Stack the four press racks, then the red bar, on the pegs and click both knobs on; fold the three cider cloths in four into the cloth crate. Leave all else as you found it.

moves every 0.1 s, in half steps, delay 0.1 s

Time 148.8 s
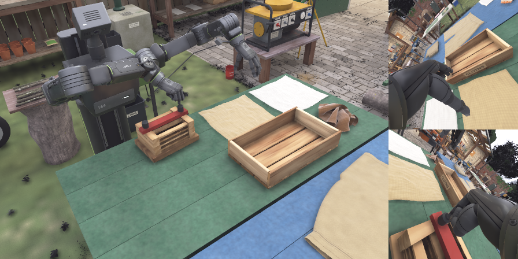C537 R478677526518598493593481470000t518537568i515538604m505537562r491533555l481533550e399622479 L548656546500600500425500567081t513510603i518411604m503410605r489410602l476412586e505643626

R502508496
R502508496
R500506498
R498506500i499504501
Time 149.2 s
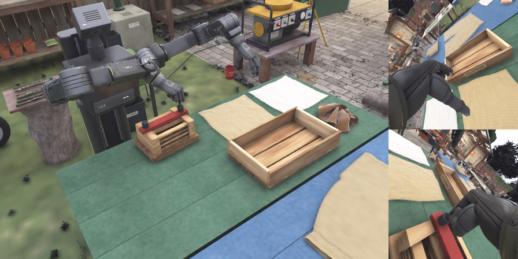C537 R479678526518598493593481470000t518537568i515537604m505537562r491533555l481533550e400623479 L548656546500600500425500567081t513510603i518411604m503410605r489410602l476412586e505643626

R498508500
hold
R498510500
R498512500i499505502
hold
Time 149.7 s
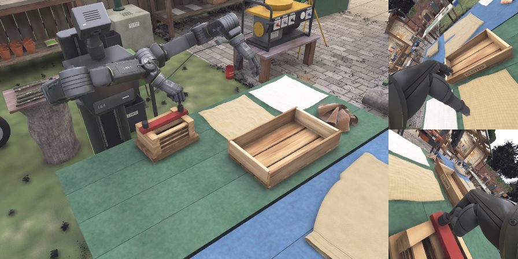C537 R478678526519598494593480470000t518537568i515538604m505537562r491533555l481533550e400623479 L547656546500600500425500567081t513510603i518411604m503410605r489410602l476412586e505643626

R498514500
R498516498
Ri499504501
R498518498
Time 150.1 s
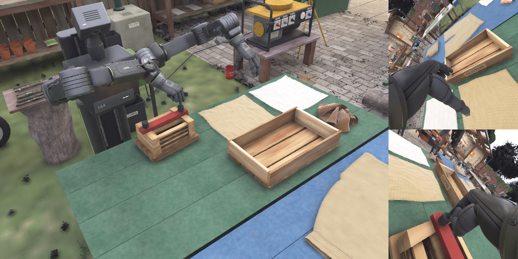C537 R479679526519598494593480470000t518537568i514540605m505537562r491533555l481533550e400623479 L547656546500600500425500567081t513510603i518411604m503410605r489410602l476412586e505643626

R498518498i499504501
R496520498i499505502
hold
R496522498
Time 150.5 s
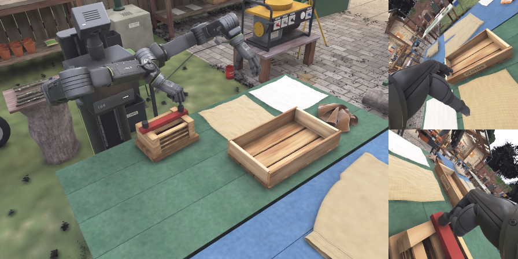C537 R478679526519598493593479470000t518537568i514541605m505537562r491533555l481533550e400624479 L547656546500600500425500567081t513510603i518411604m503410605r489410602l476412586e505643626

R498524498i500503501
R498526498
R498528498
Ri500502500
R500530498i500501500
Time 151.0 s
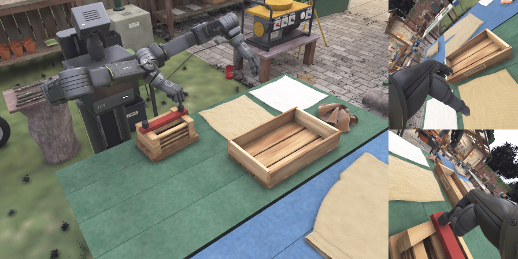C537 R478679526520598494593479470000t518537568i514542605m505537562r491533555l481533550e400624479 L547656546500600500425500567081t513510603i518411604m503410605r489410602l476412586e505643626

R500532496
R500534498
R500500498500500502500i499500500
hold
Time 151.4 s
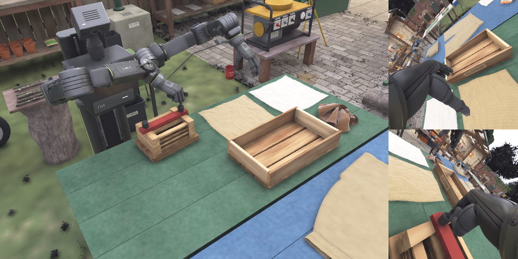C537 R478679526520598494593479470000t518537568i514542605m505537562r491533555l481533550e400624479 L547656546500600500425500567081t513510603i518411604m503410605r489410602l476412586e505643626

hold
Ri499500500
Ri500501500 L494496502
hold
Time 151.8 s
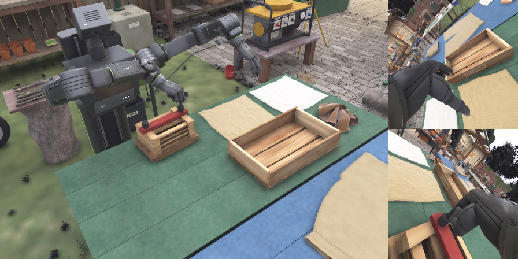C537 R479678526520598494593479470000t518537568i514540604m505537562r491533555l481533550e400624479 L548656546500600500425500567081t513510603i518411604m503410605r489410602l476412586e505643626

R496500500500500502500
R496496500i499501501
R494494500i500499500
R490494500
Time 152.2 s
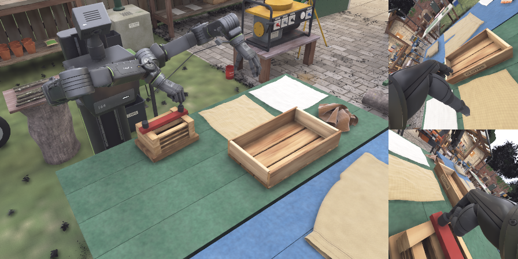C537 R479678526518598494593480469000t518537568i514542605m505537562r491533555l481533550e400623479 L548656546500600500425500567081t513510603i518411604m503410605r489410602l476412586e505643626

R486496501i500499500
R486498501i500499500
R490500502
R496502500i500499500
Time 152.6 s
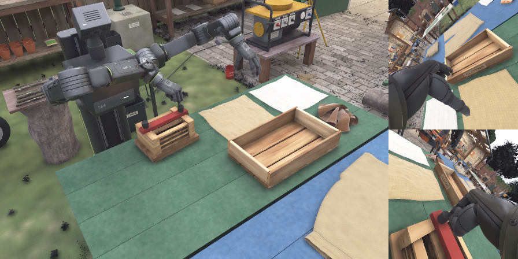C537 R477678526519598493593480470000t518537568i514540605m505537562r491533555l481533550e399623478 L548656546500600500425500567081t513510603i518411604m503410605r489410602l476412586e505643626

R498504500
R498504500i500501500
R496504500
R496504500
